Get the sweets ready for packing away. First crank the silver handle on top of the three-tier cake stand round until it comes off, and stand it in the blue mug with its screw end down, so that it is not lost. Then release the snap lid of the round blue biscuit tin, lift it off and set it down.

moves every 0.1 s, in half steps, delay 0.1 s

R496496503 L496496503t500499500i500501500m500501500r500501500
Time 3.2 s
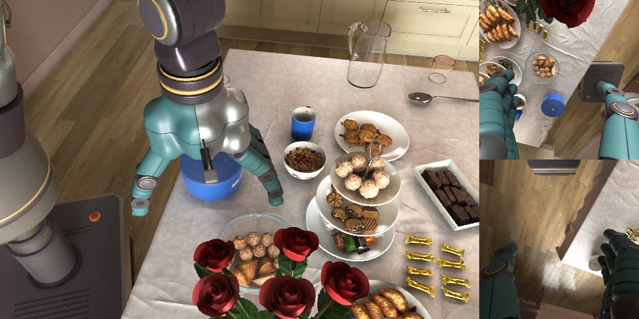C548 R365638251500600500597500523202t500381732i537616735m500616735r463616735e290517327 L482641356500600500402500478201t500620732i537383734m500383734r463383734e414492421

R504498511 L501496504500506500500t500494500i500506500m500506500r500506500
R517502527 L509496506500514500500t500488500i500512500m500512500r500512500
R538508552 L521496513500524500500t500489500i500512500m500512500r500512500
R556512575502502498500 L532496521500532500500t500491500i500511500m500511500r500511500
R567514589505506495500 L539496525500536500500t500493500i500511500m500511500r500511500
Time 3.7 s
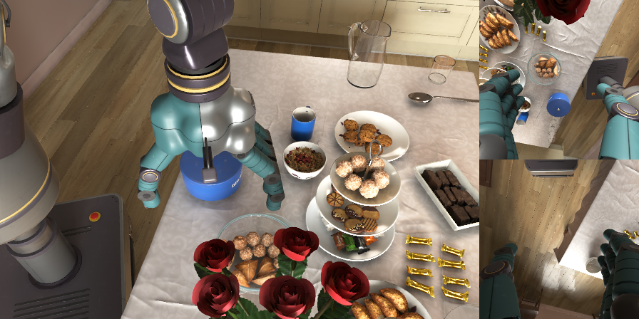C548 R371640258500600501597500522202t500381732i537616735m500616735r463616735e292516329 L485641358499600501400499490182t500607732i537397735m500397735r463397735e415492420

R567514591509510492500 L539496525500536498500t500494500i500511500m500511500r500511500
R563516590514516489500 L537496524500536498500t500494500i500511500m500511500r500511500
R563516588518518487500 L537496524500536498500t500493500i500511500m500511500r500511500
R563516588521520484500 L539496523500536498500t500491500i500511500m500511500r500511500
R565516590521520484500 L539498523500536498500t500491499i500511500m500511500r500511500
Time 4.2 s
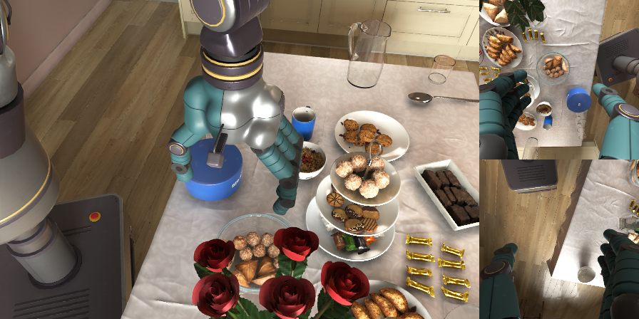C548 R389645281508599510599491509202t500381732i537616735m500616735r463616735e297514333 L496641364499600500403499525154t500597733i537415735m500415735r463415735e418494419

R565516590521522484500 L539496523500536498500t500491499i500511500m500511500r500511500
R565518590521522484500 L539496523502536498500t500490499i500512500m500512500r500512500
R565518590521520484500 L539496523502536498500t500490500i500512500m500512500r500512500
R565518590521520484500 L539496523500536498500t500489500i500512500m500512500r500512500
R563516590519520484500 L539496523500534498500t500489500i500512500m500512500r500512500
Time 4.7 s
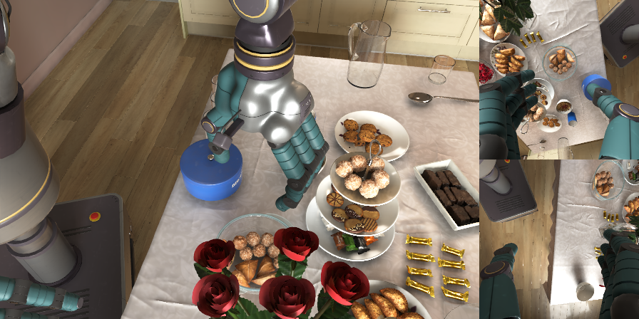C548 R407650305523595523597479487202t500381732i537616735m500616735r463616735e299515332 L507641369499600500417499556122t500583732i537433735m500433735r463433735e423497418

R563516590519522482500 L539496525500534498500t500489500i500512500m500512500r500512500
R565516590521522482500 L537496524500536498500t500489500i500512500m500512500r500512500
R565518590521520482500 L537496526500536498500t500488500i500512500m500512500r500512500
R565518588519520484500 L539496523500536498500t500488500i500512500m500512500r500512500
R565518590519520484500 L539496523500536498500t500488500i500513500m500513500r500513500
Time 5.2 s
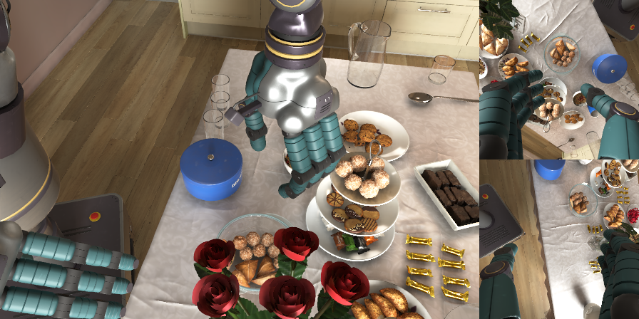C548 R425655328540586532589472465202t500381732i537616735m500616735r463616735e301518331 L518641375499600500440499580086t500566732i537451735m500451735r463451735e428500417

R567516589519522482500 L539498523500536498500t500488500i500512500m500512500r500512500
R567520587521522482500 L539496523500536498500t500488500i500506500m500506500r500506500
R568520585521522482500 L539496523502536498500t500488500i500504500m500504500r500504500
R572522582521520484500 L537496524502536498500t500488500
R576524582519520484500 L536496522500536498500t500488500
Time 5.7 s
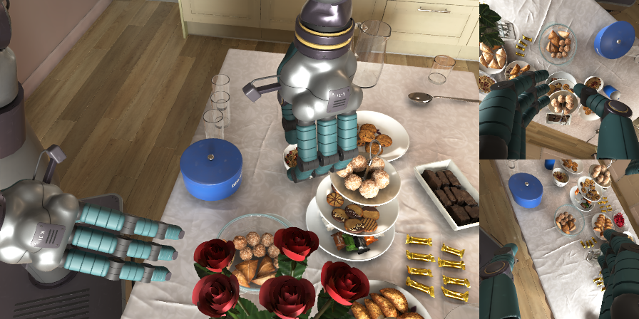C548 R444661351556574536576469443202t500381732i537617735m500617735r463616735e306526326 L529641381498600500471499596056t500549732i537464735m500464735r463464735e434505417

R577526579519522482500 L539496523499536496500t500497499i500502499m500502499r500502499
R577526577519522482500 L539498525500536498500t500492497i500505498m500505498r500505498
R578528573519522482500 L537496524500536498500t500496500i500499500m500499500r500499500
R582528568519522482500 L539494523500534498500t500495499i500501500m500501500r500501500
R581530567519522482500 L539496523500534498500t500492498i500503499m500503499r500503499
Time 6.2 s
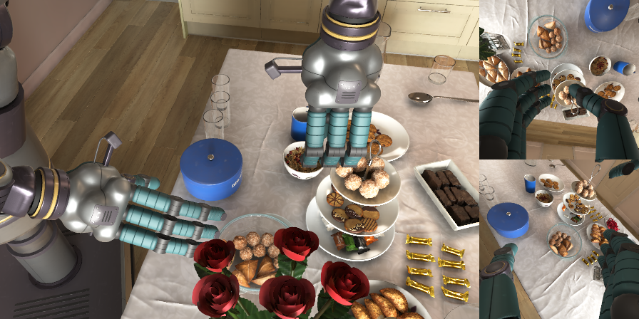C548 R466668371571562534561472426202t500381732i537617735m500617735r463616735e315546317 L540641386499600500504500600043t500538731i537467734m500467734r463467734e440510417

R582530562519522482500 L536498522500534498500t500501501i500499501m500499501r500499501
R586530562519522482500e547666481 L537498524500536498500t500502502i500497501m500497501r500497501
R590530557519522480500e555660500 L537496524500536498500
R591528555519522480500e558650516 L537494524500534498500
R592526550519522482500e558650528 L536496522500534498500e533534502
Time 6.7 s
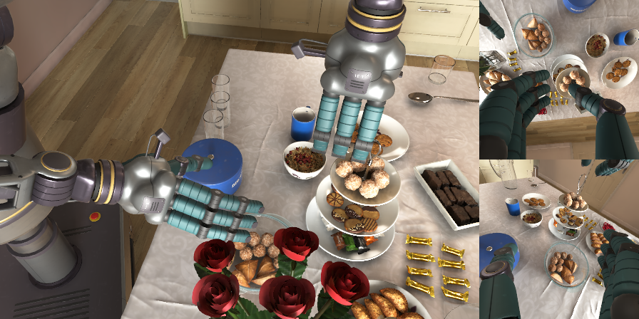C548 R489676386583547528542478412202t500381732i537617735m500617735r463616735e328580313 L550641392499600500536500593043t500538732i537466735m500466735r463465735e447517418

R594524546519522482500e556654539 L535498522500534498500
R599518541519522482500e552660550 L539494523500534498500
R600524537517524483500e557650567 L536498522500536498500
R603522530517524483500e564624582 L537498524502536498500
R607514527519524482500e570594595 L539496523500536498500
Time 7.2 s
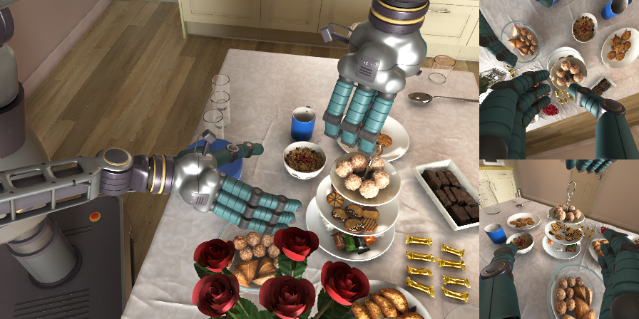C548 R516683397593533519523490403202t500381732i537617735m500617735r463616735e344612324 L561642397499600500564501577044t500538732i537465735m500465735r463465735e454524420

R601512520517522483500e571566601 L535496522500536498500
R586510515514520485500e567542598 L528498521500536498500
R565502509508514488500e554524582 L521496514500534498500
R541498503e537508558 L514494512502528498500
R524498498e526502540 L505494505502518498500
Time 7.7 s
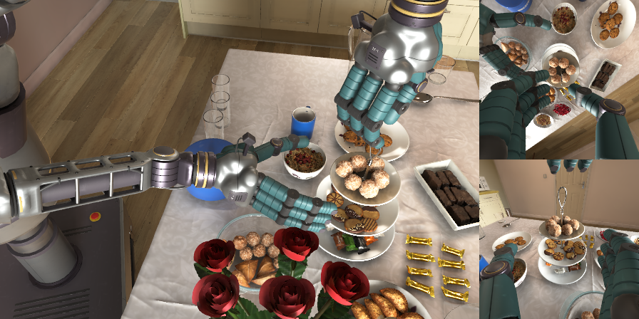C548 R539685401597521508508501400202t500381732i537617735m500617735r463616735e360624346 L569642402499600500586501552044t500538732i537465735m500465735r463465735e460532422

L500496502500508500500
L498496502500502500500
R498496498500502500500
hold
hold
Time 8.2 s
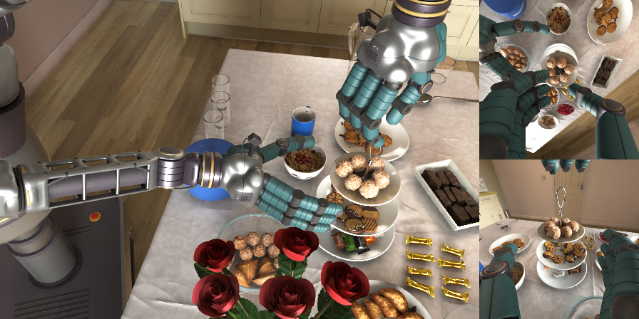C548 R541686401597521508508501400202t500381732i537617735m500616735r463616735e363624350 L570642402499600500589501546044t500538732i537465735m500465735r463465735e461534423

L494494503
hold
R496492501
R494490501
hold
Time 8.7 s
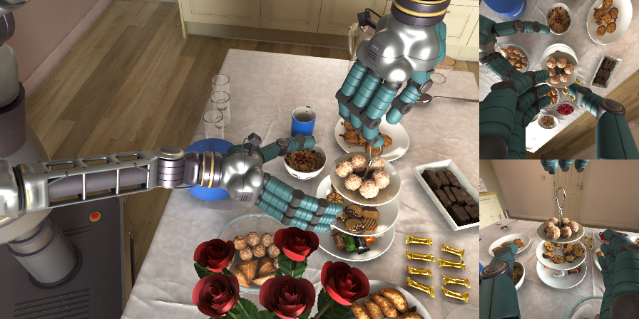C548 R541685401598521507507501400202t500381732i537617735m500616735r463616735e363624350 L570641402499600500589500547044t500538732i537465735m500465735r463465735e461534423

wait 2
Ri500502499r500502499
Ri500514494r500514494
Ri500528487r500528487
Ri500533482r500533482
Ri500526483r500526483
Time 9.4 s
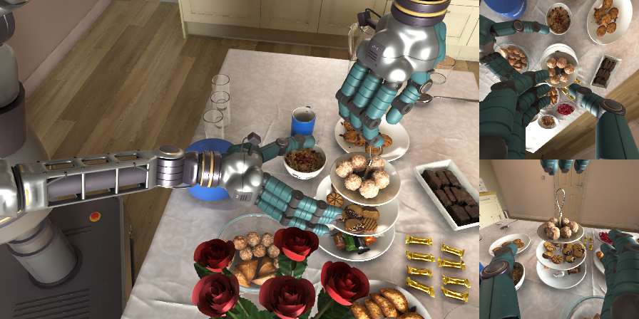C548 R541685401598521507507501400202t500381732i537632728m500616735r463632728e363623349 L570642402499600500589500547044t500538732i537465735m500465735r463465735e461534423

Ri500520485r500520485
Ri500513490r500513490
hold
hold
R510496500t500505500m500495500e516496523 L500504498500498500500t500495500i500505500m500505500r500505500
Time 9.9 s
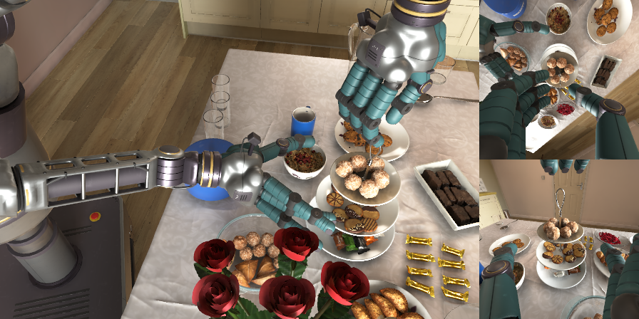C548 R541685401598521507507501400202t500380732i537664707m500616735r463664706e363623349 L570642402499600500589500547044t500538732i537465735m500465735r463465735e461534423

R524498500t500511500m500490500e530488541 L501516496500496500500i500510500m500510500r500510500
R545500500t500503501i500499501m500496502r500499501e540482564 L503532493500494500500t500495500i500505500m500505500r500505500
R559500501t500510503i500496504m500483504r500496504e548490585 L503542493500494498500t500495500i500505500m500505500r500505500
R565498502t500501499i500499500m500497499r500499500e551498601 L499548494500496498500t500495500i500503500m500503500r500503500
R564496505i500501499m500502498r500501499e544508610 L498546498500496500500t500498500i500501500m500501500r500501500
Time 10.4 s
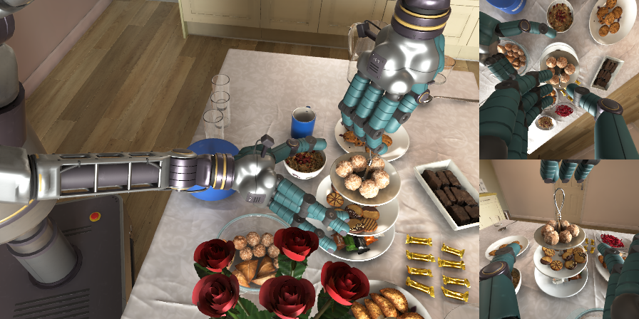C548 R548686400598520508508501400194t500387733i537664707m500609736r463664707e369621359 L571647401499600500587501549032t500533732i537472735m500472735r463472735e463537421

R554490504t500500498m500505497e535520603 L496536501t500493498i500504499m500504499r500504499
R543492504t500503501i500500501m500494501r500500501e526528599 L496528501t500498500i500501500m500501500r500501500
R527496503t500513504i500493506m500477504r500493506e520526586 L494520501t500495498i500503499m500503499r500503499
R517494503t500501499i500500499m500502499r500500499e516518574 L496510501t500501500i500499500m500499500r500499500
Re509512551 L496500503
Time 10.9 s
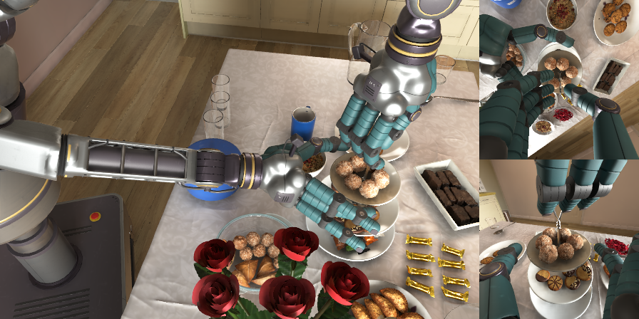C548 R564686401597521509509501400173t500395734i537661709m500596737r463661709e376624380 L571659400499600500586501551022t500526731i537476734m500476734r463476734e464541421

Ri500504496m500513497r500504496 L496498503t500502501
Rt500497499i500504497m500505499r500504497
Ri500504497m500501500r500504497
Ri500506494r500506494
Ri500506494r500506494
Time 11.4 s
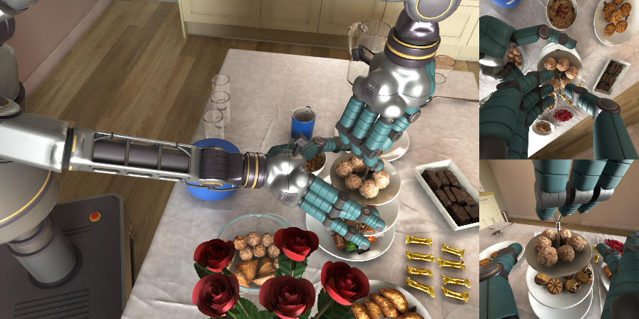C548 R566686401597521508508501400185t500392732i537658712m500606735r463658712e378624384 L571659400499600500586501551024t500527732i537475734m500475734r463475734e465541421

L494494501
L494492501
L494490503
hold
hold
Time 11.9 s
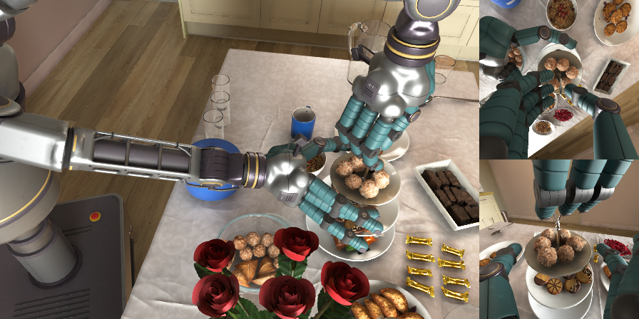C548 R566686401597521507507501400186t500392732i537664707m500606735r463664707e378624384 L571659400499600500586500551024t500528732i537475734m500475734r463475734e464540421

R492492503
Rt500502500m500499500 Lt500499500i500501500m500501500r500501500
R491492506t500505500m500495500 L496496503t500496500i500504500m500504500r500504500
R487492508t500505500 L495496505
Rm500496500 Lt500496500i500504500m500504500r500504500
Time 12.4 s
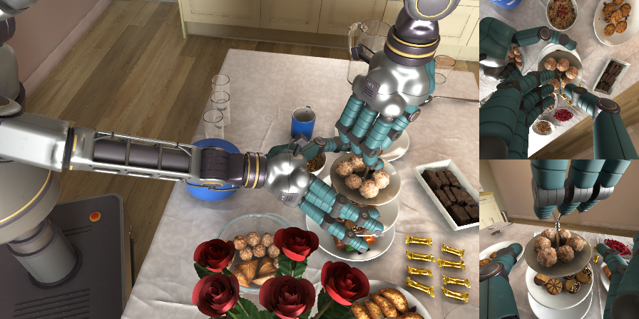C548 R566686401597521507507501400181t500394732i537664706m500604735r463664706e378624385 L571659400499600500586501551021t500526732i537477734m500477734r463477734e464540421

Rt500502500m500496500 L497496505t500496500i500504500m500504500r500504500
Rt500502500m500496500 Lt500496500i500504500m500504500r500504500
Rt500503500m500496500 Lt500496500i500504500m500504500r500504500
Rt500503500m500496500 Lt500496500i500504500m500504500r500504500
Rt500503500m500495500 Lt500496500i500504500m500504500r500504500
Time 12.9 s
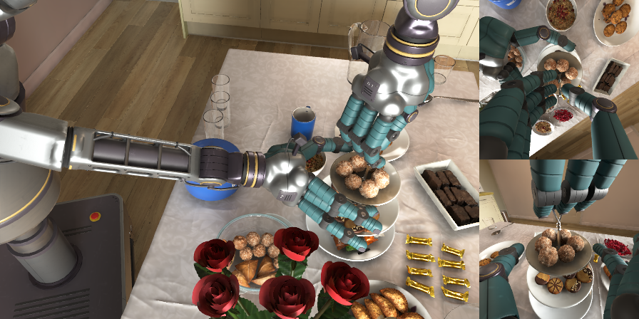C548 R566686401597521507507501400170t500399732i537664706m500597735r463664706e378624384 L571659401499600500586501551009t500520731i537483734m500483734r463483734e464540421

Rt500503500m500495500 Lt500496500i500504500m500504500r500504500
Rt500503500m500495500 Lt500496500i500504500m500504500r500504500
Rt500503500m500501500 Lt500496500i500504500m500504500r500504500
Rt500503500m500501500 Lt500496500i500504500m500504500r500504500
Rt500501500i500499501m500495501r500500501 Lt500499500i500500499m500501500r500500499
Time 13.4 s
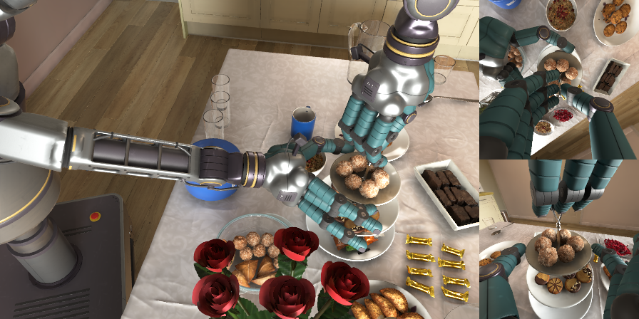C548 R566686401597521507507501400161t500403732i537664706m500593734r463664706e378624384 L571659401499600500586500551000t500515732i537489734m500488734r463489734e464540421

Rt500503500i500494505m500489501r500494505 Lt500499499i500499500r500499500
Rt500506501i500490508m500484501r500490508 Lt500497499i500501500m500502499r500501500
Rt500507501i500490508r500490508 Li500501500r500501500
Rt500509501i500490508m500485501r500490508
Ri500490507r500490507 L496496503500490498500
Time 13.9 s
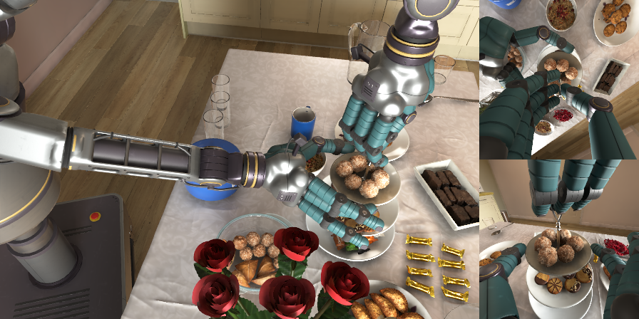C548 R566686401598521507507501400158t500404732i537656713m500591734r463657713e378624384 L571659401499600500586500551000t500514732i537490734m500489735r463490734e464540421

Ri500489507r500489507 L496496503500476498500
Ri500489507r500489507 L496494503500466500500
Ri500489506r500489506 L498496502500464500500
Ri500489506r500489506 L498496502500462500500t500492496i500503499m500505498r500503499
R492494503i500489506r500489506 L496496503500462500500t500484492i500507497m500510496r500508497
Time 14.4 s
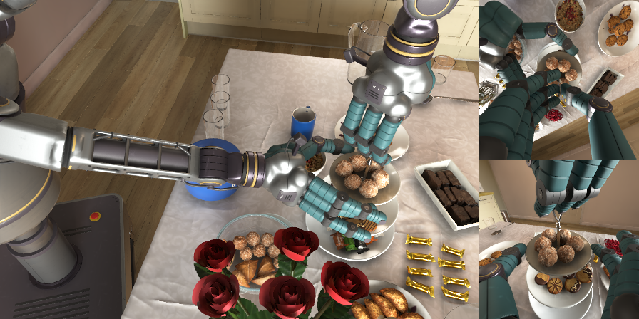C548 R565686401597521507507501400158t500405732i537638725m500591734r463639725e378624384 L571659401500600500573500568000t500514732i537491734m500489735r463491734e464540420

Ri500491505r500491505 L496494503500458500500t500478490i500510496m500513495r500510496
Ri500493504r500492504 L494494503500450500500t500479490
L494494501500438500500
L494494499500428500500i500502499m500515494r500502499
L494494499500414498500
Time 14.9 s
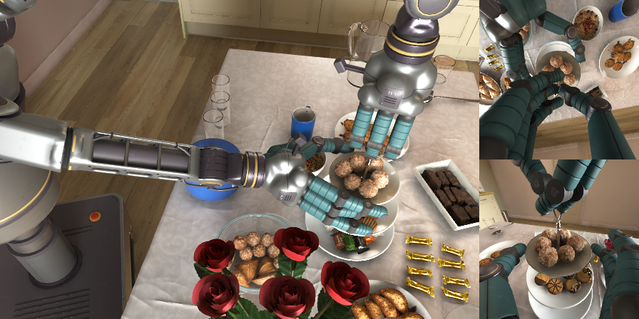C548 R565686401597521508508500400158t500404731i537626732m500591734r463625732e378624383 L571659402499600500544500590000t500510731i537500730m500487735r463500730e464540418

L494494499500402498500t500482491r500501500
L494494499500394500500i500501500
L495494497500394500500
L495494497500396500500r500501500
L495494497500396500500t500486493i500501500m500516493
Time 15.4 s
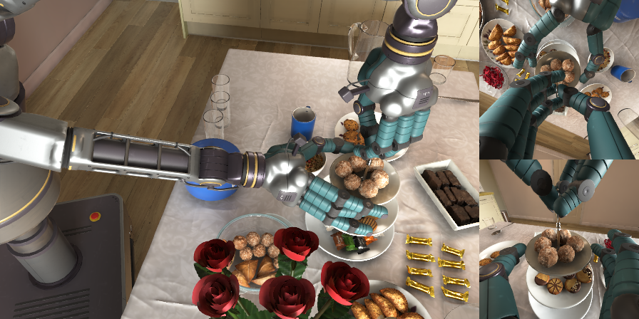C548 R566686401598521507507500400158t500404732i537625732m500591734r463624732e378624384 L571659402499600500453499588000t500505728i537502730m500487736r463502730e463540414

L495494497500394498500m500517493
L497494496500394498500
L497492496500396498500r500501500
L500494498500396500500m500518493
L500492500500396500500
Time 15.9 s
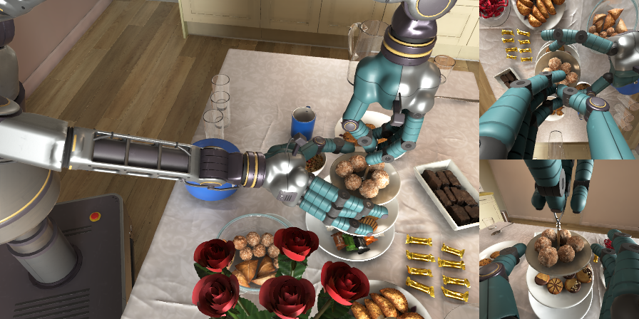C548 R566686401598521507507500400158t500404732i537625732m500591734r463624732e378624384 L570659401500600500401500513000t500504728i537502730m500485737r463502730e462540408

L500494500500396498500i500501500e509530474
L500494500500396498500t500487493
L498494500500396498500
L500492502500396500500m500519492
L499492504500394500500
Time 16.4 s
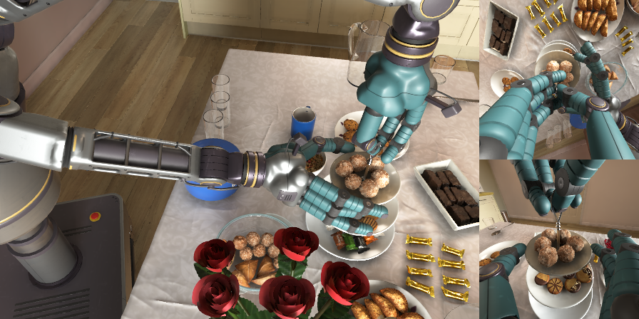C548 R566686401598521507507501400158t500404732i537625732m500591734r463624732e378624384 L571659400500600500432500426000t500503728i537503730m500485737r463503730e461543402

L499494504500396500500
L499494504502396498500
L499494504502396500500t500487494
L497494505500396500500
L497494505500396500500e509534480
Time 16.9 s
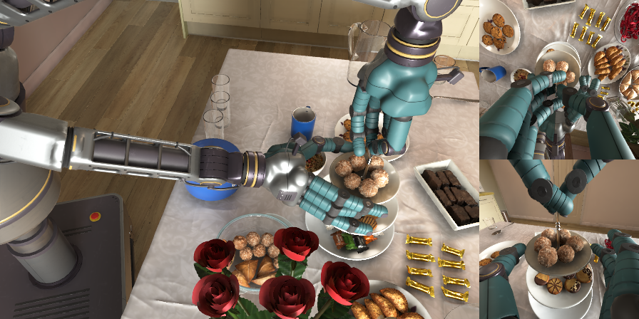C548 R565686402597521507507501400158t500404732i537625732m500590734r463624732e378624384 L571659400499600500521500402000t500503728i537503730m500485738r463503730e462546397

L495494505500394498500i500501500r500501500
L492496503502396500500
L492494503500404500500m500521491
L494496503500416500500t500486493
L492496503500444500500
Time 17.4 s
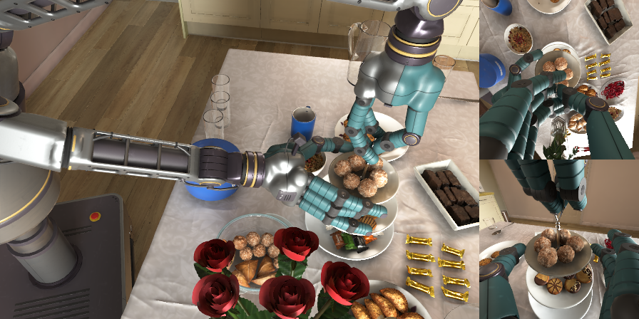C548 R565686402597521507508501400158t500403732i537625732m500590734r463624732e378623383 L572659401500600500588500452000t500503728i537504730m500485737r463504730e461550392

L492496501500476500500
hold
hold
L492494499t500494497i500495502m500516494r500495502
L490492500t500503501i500492503m500508497r500492503
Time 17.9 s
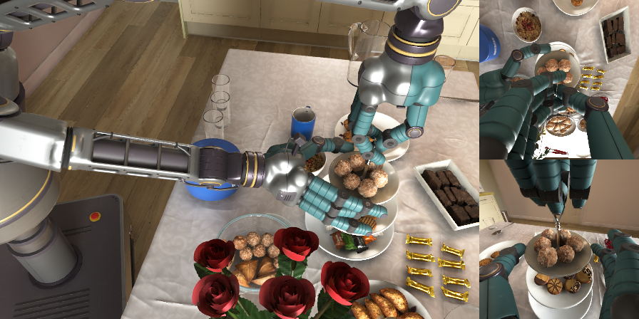C548 R565686401597521507507501400158t500403732i537625732m500590734r463624732e378623383 L572659401500600500599500484000t500503728i537504730m500485738r463504730e461550391

L490490500t500510503i500488504m500501498r500488504
Lt500514503i500484503m500494498r500484503
L494492501t500520502i500482502m500489499r500482502
L496494503500502500500t500523501i500481501m500484499r500481501
L496494503500512500500t500520500i500481500m500483499r500481500
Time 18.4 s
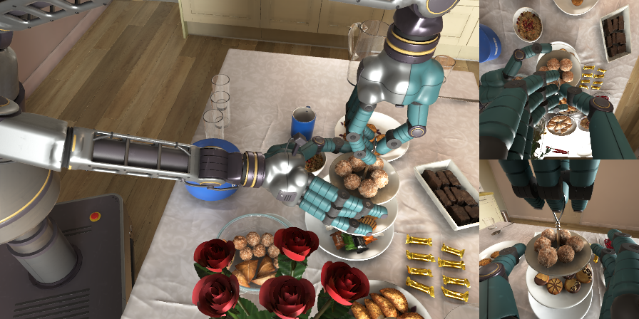C548 R565686401597521507507501400158t500403732i537625732m500590734r463624732e378624384 L571658401500600500599500483007t500518732i537486734m500483735r463485734e461549391

L496494503500526500500t500512500i500486500m500487500r500486500
L496496503500550500500m500493500
L496496501500572500500
L496496503500590500500
L496494503500598500500
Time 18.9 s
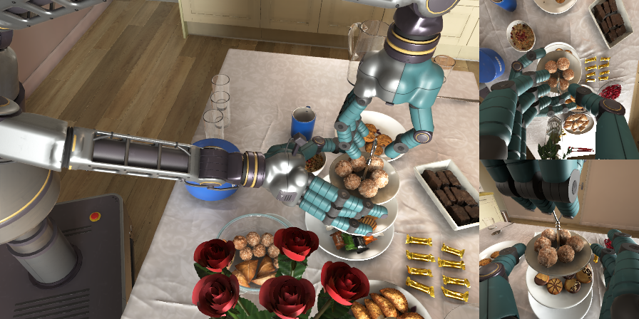C548 R565686401598521507507501400158t500403732i537625732m500590734r463624732e378624384 L571658401500600500587501451043t500537732i537466734m500466734r463466734e461548393

L496494503500602500500
L496494501498604500500e513512518
L498494500498606500500
L498496502500606500500
L496496503500604500500
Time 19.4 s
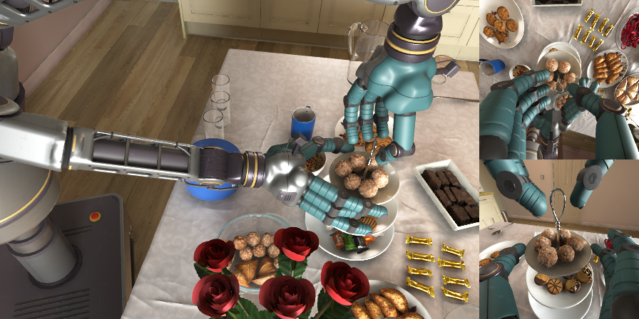C548 R565686401598521507507501400158t500403732i537625732m500590734r463624732e378624384 L571657401500600500512500401043t500537732i537466734m500465734r463466734e461545397

L496496503500604500500
L496494503500606500500
L496494503500606500500
L496494501500604502500
L496496503500604502500
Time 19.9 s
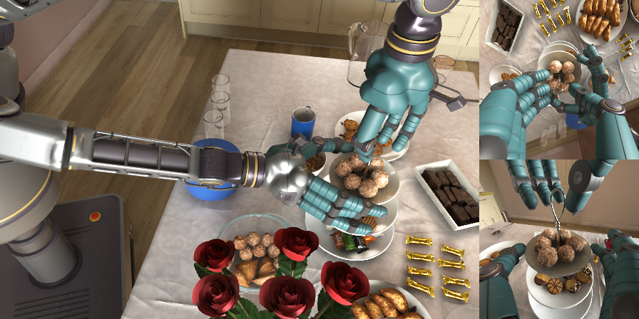C548 R565686401598521507507501400158t500404732i537625732m500590734r463624732e378624384 L571658401500600500425500434043t500537732i537466734m500465734r463466734e461542403

L496494503500606500500
L497496505500606500500
L496494501500604500500
L496496503500604500500
L496494501500606500500
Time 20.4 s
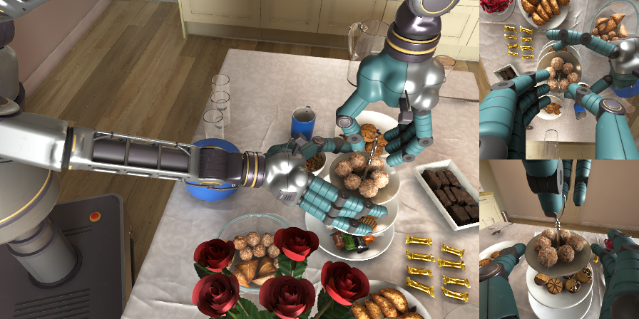C548 R566686401598521507507500400158t500403732i537625732m500590734r463624732e378624384 L571658401500600500403500525043t500537732i537466734m500465734r463466734e462541409

L496496503500606500500
L496496501500604500500
L496496503500604500500
L496496503500604500500
L498496502500606500500
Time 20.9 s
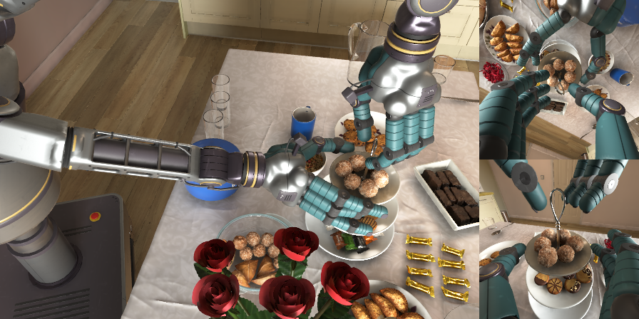C548 R566686401598521507507501400158t500403732i537625732m500590734r463624732e378624384 L571657401500600500466500594043t500537732i537466734m500465734r463466734e463540414

L498496502500606500500
L496494501500604500500e512518510
L496494503500604500500
L496494501500606500500
L496496503500606500500
